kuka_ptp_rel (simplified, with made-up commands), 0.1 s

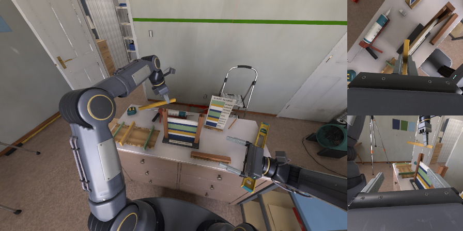R joints 22 6 -9 132 66 82 24, 338 -143 311, 29 95 -7, 94 -28 18, 110. L joints -13 31 -6 62 -3 77 -48, 581 163 348, 19 -26 -95, -82 -58 0, 11. Torso joints 521. Base. Camera 54 17 740, 72 15 -68, 20 -98 0

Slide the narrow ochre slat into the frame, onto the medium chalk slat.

L: PTP_REL {A1 -1.10, A2 1.76, A3 1.62, A4 -0.91, A5 0.03, A6 0.61, A7 -2.45}
L: GRIP(0.2)
